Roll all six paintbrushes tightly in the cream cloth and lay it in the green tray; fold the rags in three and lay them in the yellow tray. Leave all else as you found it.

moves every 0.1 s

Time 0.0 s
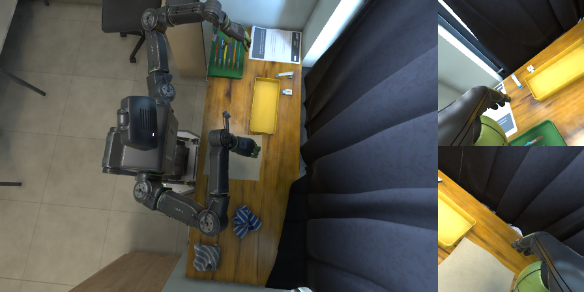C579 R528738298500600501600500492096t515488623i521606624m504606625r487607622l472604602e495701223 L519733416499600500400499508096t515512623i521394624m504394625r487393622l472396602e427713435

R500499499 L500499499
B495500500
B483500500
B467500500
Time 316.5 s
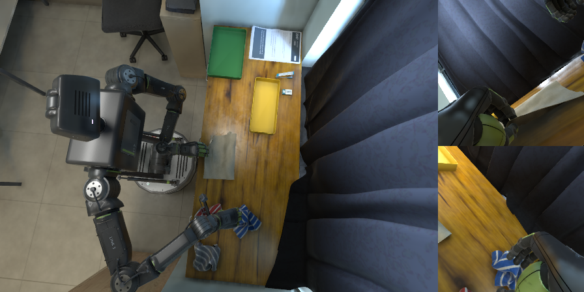C579 R511754225500600500598500517046t515516624i521577625m504577625r487578622l472579609e424701178 L481787295573568496432573504000t515455621i521443624m504444624r488446622l473444610e443769375

hold
hold
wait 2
L499499501499499500500
L498500501499497499500e491506496
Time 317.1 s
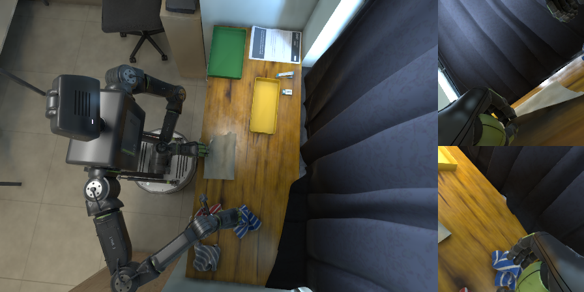C579 R511754225500600500598500517046t515516624i521577625m504577625r487578622l472579609e424701178 L481787295573568496432573503000t515455621i521443624m504444624r488446622l473444610e442769374

L497500500499495499500e486510492
L495500499499494499500
L495500499498493498500e486509488
L496500500498493498500e484509489
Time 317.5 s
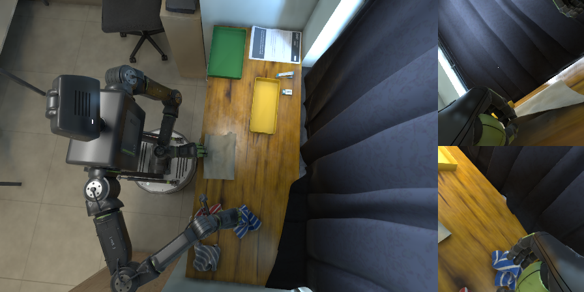C579 R511754225500600500598500517046t515516624i521577625m504577625r487578622l472579609e424701178 L479787295575566502434575495000t515455621i521443624m504444624r488446622l473444610e437773370

L497500501499495499500e486507491
L498500501499496499500
hold
L499499500
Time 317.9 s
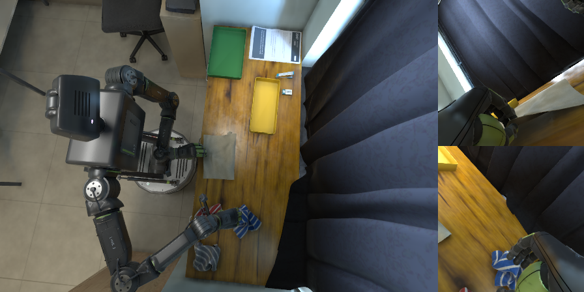C579 R511754225500600500598500517046t515516624i521577625m504577625r487578622l472579609e424701178 L479787295575565505435576491000t515455621i521443624m504444624r488446622l473444610e433775368

hold
hold
hold
Lt502492497i499506498m500502499e495502500
Lt502491497i499507498
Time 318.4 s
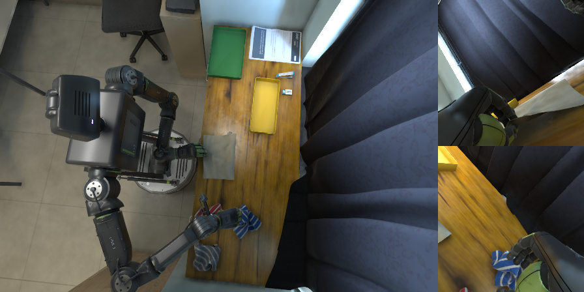C579 R511754225500600500598500517046t515516624i521577625m504577625r487578622l472579609e424701178 L479787295575566505435575491000t515455621i521443625m504444624r488446622l473444610e432775368

L500499501t501493498i500506498r500499500l500499500e492503500
L501498501t501500500i500503499m500499500r500497500l500497500e491504500
L500498501t500511502i500497500m500495501r500493500l500494500e493503500
L500497501500500500500t500514503i500495501m500494501r500492500
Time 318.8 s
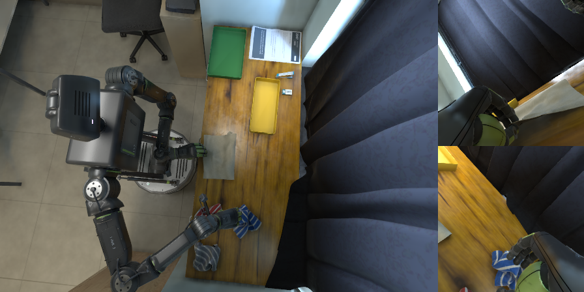C579 R511754225500600500598500517046t515516624i521577625m504577625r487578622l472579609e424701178 L479787295575566505435575491003t515460622i521442625m504441625r488442622l473440610e429776368

L501497501t500516503i500492501m500492501r500491500l500494500
L501498501t500509501m500495500l500493500
L501498501t500506500i500496500m500496500r500496500l500493500
hold
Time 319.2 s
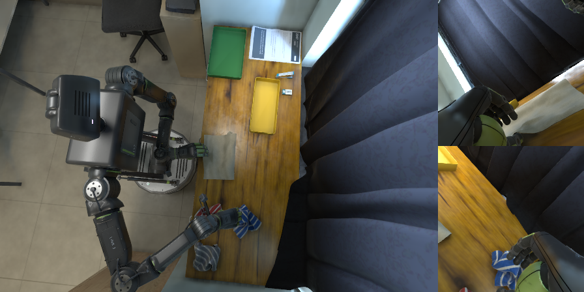C579 R511754225500600500598500517046t515516624i521577625m504577625r487578622l472579609e424701178 L480786295575566505435575491021t515471624i521435626m504435625r488434622l473433610e429776368

hold
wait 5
L496499501500501501500
L492499501500502502500i500499500m500499500r500499500
L487499501500503503500
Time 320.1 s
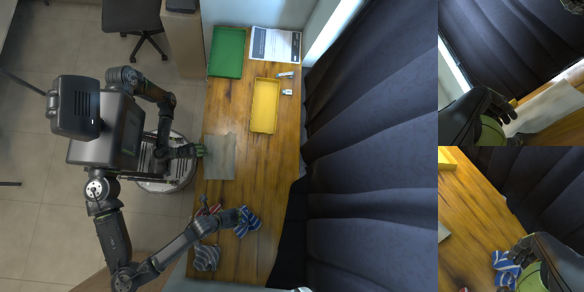C579 R511754225500600500598500517046t515516624i521577625m504577625r487578622l472579609e424701178 L479786295575566504434575492023t515473624i521434625m504434625r488434622l473431610e429776369

L485497501500503505500t500503501i500497500m500497500r500497500l500498500e489503504
L487493501501504507500i500498500m500498500e490503504
L491488500501505509500t500504500i500497500m500497500r500497500l500496500
L496485500500504510500r500498500
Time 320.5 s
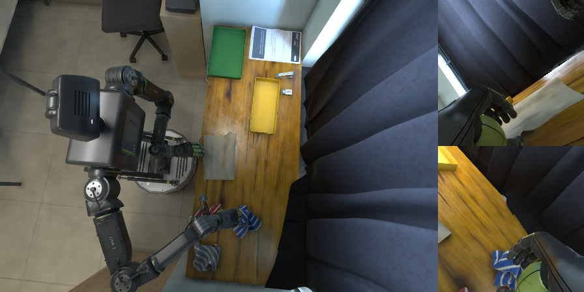C579 R510754225500600500598500517046t515516624i521577625m504577625r487578622l472579609e424701178 L473784295568574500426567497029t515476625i521431626m504431625r488430622l473429610e425777370

L501483500500504510500t500504500i500496500m500496500r500496500l500495500
L507483499501504510500t500503500
L510485499501503509500t500505500i500495500m500495500r500495500l500496500
L513488498501503508500
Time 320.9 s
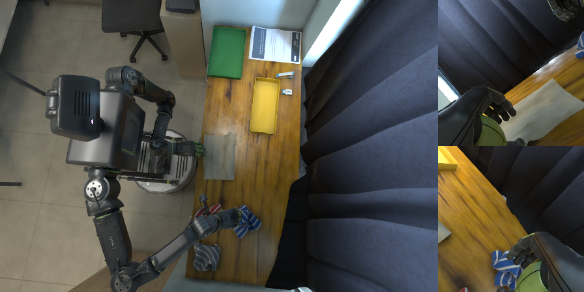C579 R511754225500600500598500517046t515516624i521577625m504577625r487578622l472579609e424701178 L475777294556583498417556502038t515480624i521427626m504427625r487426622l473424610e428777369

L514490498501504508500t500504500i500496500m500496500r500497500l500497500
L512492499501503507500t500502500i500498500m500498500e513495496
L508494500500502505500
L504496500
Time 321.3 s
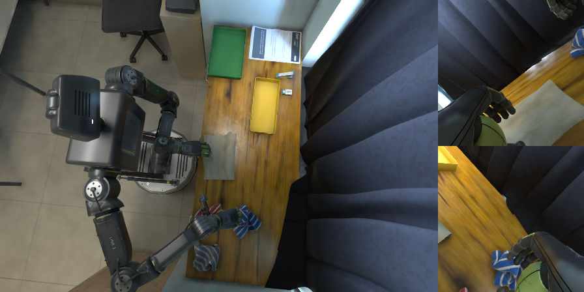C579 R511754225500600500598500517046t515516624i521577625m504577625r487578622l472579609e424701178 L480775293547588497412547506045t515483624i521423626m504423625r487423622l472421610e433775367

hold
hold
hold
Lt505498500i500496500m500499500
Lt530483498i501478498m500487502r500495500l500499499
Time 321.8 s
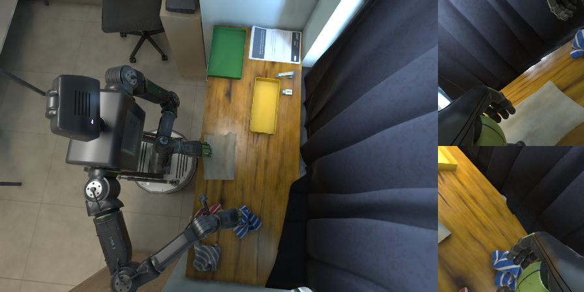C579 R511754225500600500598500517046t515516624i521577625m504577625r487578622l472579609e424701178 L480774293547588496412547506045t515483624i521423626m504423625r487423622l472421610e433775367

Lt549462486i503456489m500461500r499476500l497491498
Lt547442469i505447478m500440488r497456493l493477493
Lt519435456i504460478m500442476r496445480l490467485
Lt489447462m501464478r496459478l491470481
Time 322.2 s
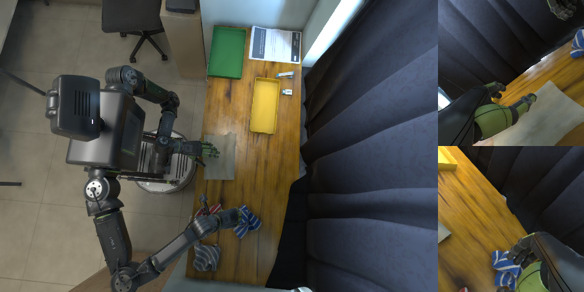C579 R511754225500600500598500517046t515516624i521577625m504577625r487578622l472579609e424701178 L480774293547588496412547506046t573426596i526367607m504363616r485379616l466398603e433775367

Lt487472478i501491492r498482488l495481485
Lt493490491i501495494m500495494r499491491l498491491
Lt496496497l499495495
L501500501t496497499
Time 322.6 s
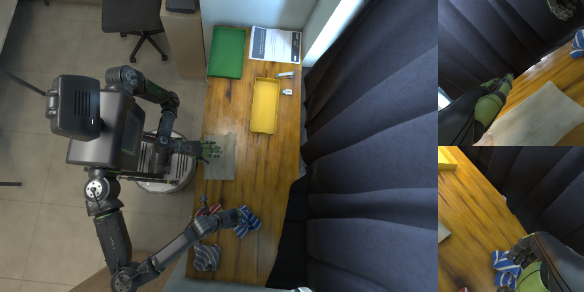C579 R511754225500600500598500517046t515516624i521577625m504577625r487578622l472579609e424701178 L480774293547588496412547506030t560398574i527357598m504348602r482356599l461379587e433775367

L504502501i500499499
L507505500t498500501
L511507500t500501501
L515509499t500500501
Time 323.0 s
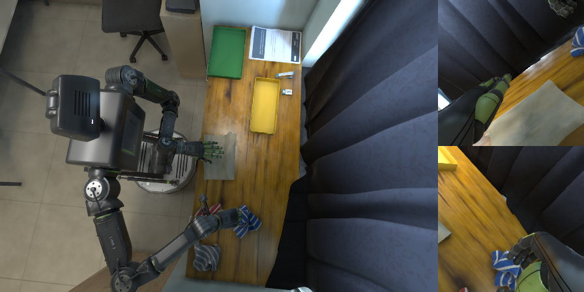C579 R511754225500600500598500517046t515516624i521577625m504577625r487578622l472579609e424701178 L483777293547588496412547506029t556396574i527356597m504347602r482355597l460377585e434774368

L518511499501500500500
L519513499
L520513499t501500500e507496502
L517515499t499500500e506497502
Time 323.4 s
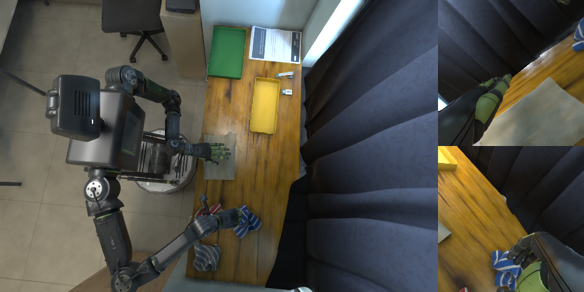C579 R511754225500600500598500517046t515516624i521577625m504577625r487578622l472579609e424701178 L492782292546589497412547507030t556396574i527356597m504347602r482355597l460377585e436773369

L514518499t499500500e503499502
L510520499t497499500e500500501
L506517500t498499500
L503514500t498499500
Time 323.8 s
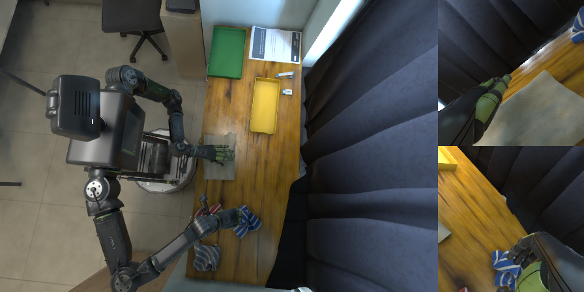C579 R511754225500600500598500517046t515516624i521577625m504577625r487578622l472579609e424701178 L497791291547588497412547507029t555396575i527356597m504347602r482355597l460377585e437773369

L502510501t501500500
L501506501
L500502501
Lt501500500
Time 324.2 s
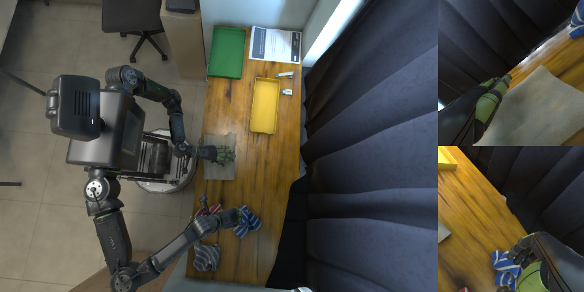C579 R511754225500600500598500517046t515516624i521577625m504577625r487578622l472579609e424701178 L498794291547588497412547507029t556396575i527356597m504347602r482355597l460377585e436773370

hold
Lt499500500
Lt497499500
hold
L499500501t499499500
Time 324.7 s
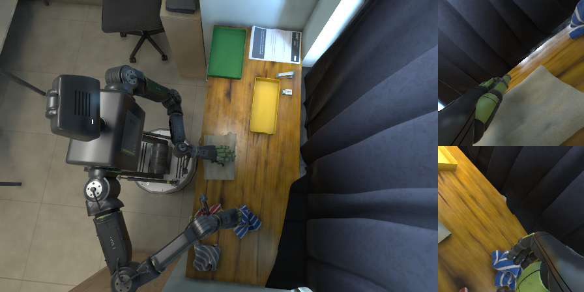C579 R511754225500600500598500517046t515516624i521577625m504577625r487578622l472579609e424701178 L498794291547588497412547507029t554395575i527356597m504347602r482355597l460377585e436773369

L499503501t501500500
L500506501
L500507500t499500500
L499507500499500499500t499500500
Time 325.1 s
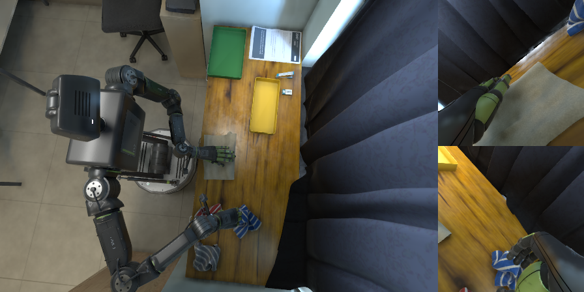C579 R511754225500600500598500517046t515516624i521577625m504577625r487578622l472579609e424701178 L498797291547588497412547507029t554396574i527356597m504347602r482355597l460377585e435773369

L499506501t501500500
L500503501
L500501501
hold
L499499501
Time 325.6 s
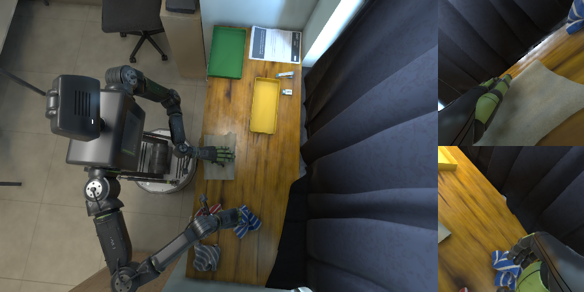C579 R511754225500600500598500517046t515516624i521577625m504577625r487578622l472579609e424701178 L498798291547588497412547506029t556396574i527356597m504347602r482355597l460377585e434774370

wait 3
L499500501
L499501501
L499502501
hold
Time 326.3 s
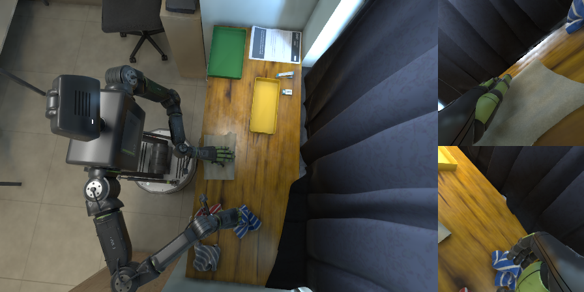C579 R511754225500600500598500517046t515516624i521577625m504577625r487578622l472579609e424701178 L498799291547588496412547506029t556396574i527356597m504347602r482355597l460377585e434774370

L500501501
L500501501
L499501501
L499501501
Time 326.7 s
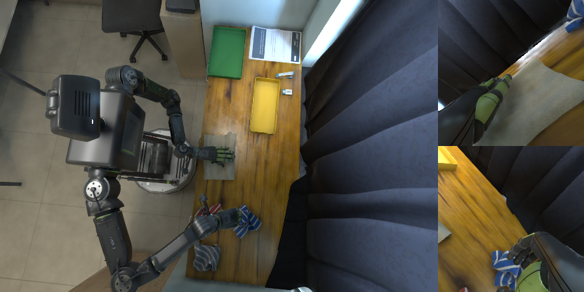C579 R511754225500600500598500517046t515516624i521577625m504577625r487578622l472579609e424701178 L498800291547588496412547506029t556396574i527356597m504347602r482355597l460377585e434774370

L499501501
L499501501
L499501501
L500501501
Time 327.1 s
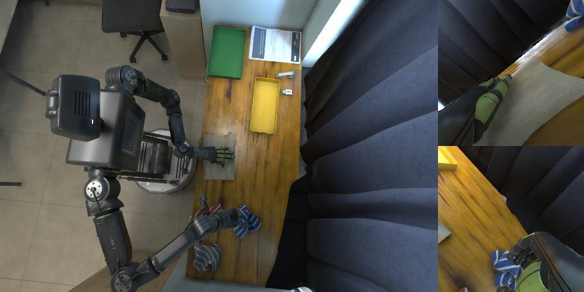C579 R511754225500600500598500517046t515516624i521577625m504577625r487578622l472579609e424701178 L497801291547588496412547506029t556396574i527356597m504347602r482355597l460377585e434774370

L500501501
L499501501500500501500
L499501501
hold
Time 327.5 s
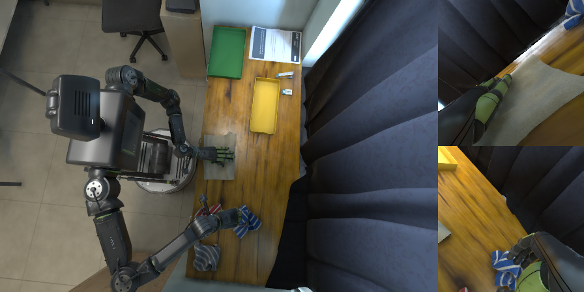C579 R511754225500600500598500517046t515516624i521577625m504577625r487578622l472579609e424701178 L497802291546589497412547506029t556396574i527356597m504347602r482355597l460377585e434774370

L499500501
hold
hold
hold
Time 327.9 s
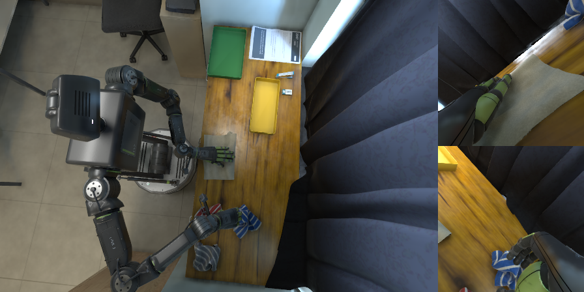C579 R511754225500600500598500517046t515516624i521577625m504577625r487578622l472579609e424701178 L497802291546588497412547506030t556396574i527356596m504347602r482355597l460377585e433774370

L499498500i500501501
L498496500
L496494501500500501500i499501501e503499500
L494493501500500502500e503499500
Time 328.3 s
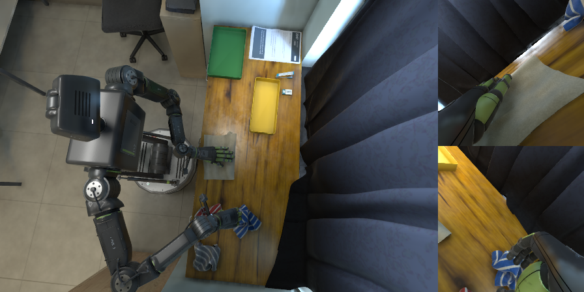C579 R511754225500600500598500517046t515516624i521577625m504577625r487578622l472579609e424701178 L496801291546589497411546506029t556396574i526357597m504347602r482355597l460377585e434774370

L492495501
L490497501500500501500
L490498502500500502500i501500499
L490499502
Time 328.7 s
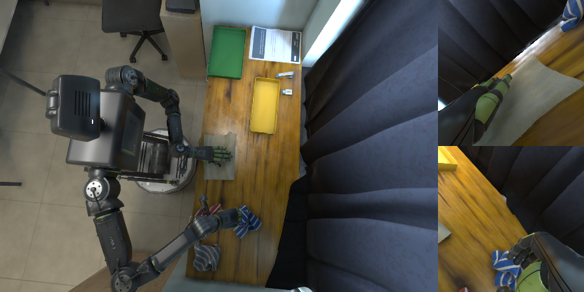C579 R511754225500600500598500517046t515516624i521577625m504577625r487578622l472579609e424701178 L493800292544590497410544506029t556396574i526357597m504347602r482355597l460377585e433775370

L491501501500500501500
L492502501i500499500
L495503501i500500501
L498504501i500500501
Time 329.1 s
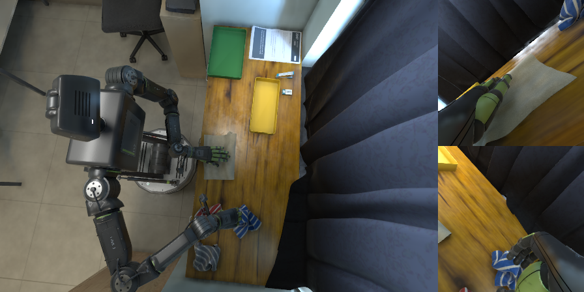C579 R511754225500600500598500517046t515516624i521577625m504577625r487578622l472579609e424701178 L490801292543590497410543506029t556396574i527357597m504347602r482355597l460377585e431775371

hold
L499500501
L499499501500500501500m500500501
hold
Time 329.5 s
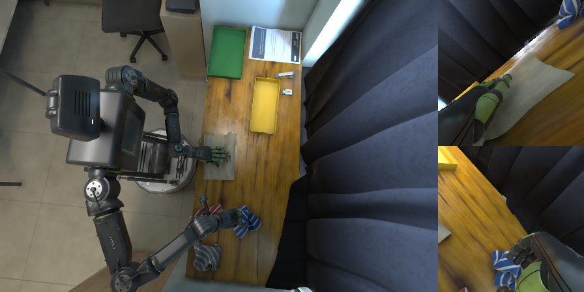C579 R511754225500600500598500517046t515516624i521577625m504577625r487578622l472579609e424701178 L490802292542591497410542507030t556396574i527356597m504346601r482355597l460377585e431775371

Lm500501502
hold
hold
Lm501502502
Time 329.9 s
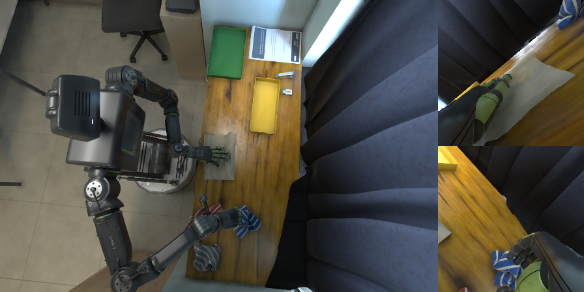C579 R511754225500600500598500517046t515516624i521577625m504577625r487578622l472579609e424701178 L490801292542591497410542507030t556396574i527356597m504346601r482355597l460377585e431775371

L499501500
hold
L499501501500500500500m500502503
L500501501
